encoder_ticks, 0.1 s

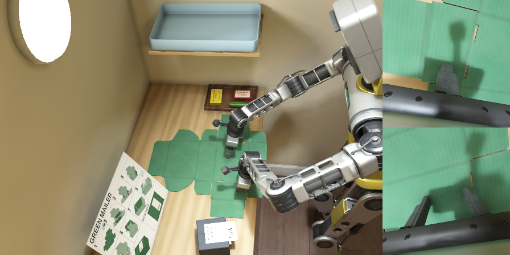R joints 41 14 -54 71 30 -80 43, 523 -97 17, 23 0 -97, -2 -100 0, 66. L joints 72 26 -110 89 57 -58 76, 463 104 17, 24 -1 -97, -2 -100 0, 0. Torso joints 457. Base. Camera 374 1007 1421, 18 -65 -74, -98 -15 -11
2514,2203,1438,2854,2391,1142,2540,66,2866,2344,791,3056,2698,1390,2917,0,457,0,0,2048

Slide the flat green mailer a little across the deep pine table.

2502,2205,1435,2864,2393,1133,2548,66,2864,2353,790,3071,2716,1380,2911,0,456,0,0,2048
